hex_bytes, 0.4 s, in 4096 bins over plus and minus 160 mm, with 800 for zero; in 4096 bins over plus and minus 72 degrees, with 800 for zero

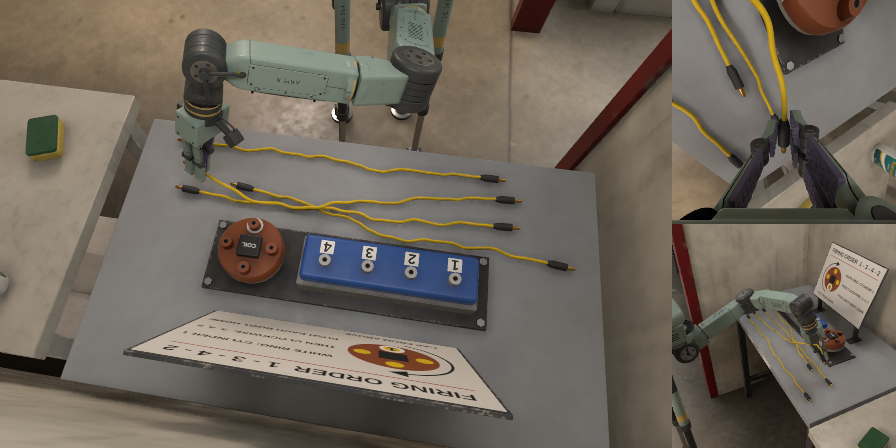R -288 803 452, -28 92 -27, -51 -38 -77, 15. Base. Camera 922, -2 93 38, 100 2 0

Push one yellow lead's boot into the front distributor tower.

BEE8516496768BAAC7FFF800800800
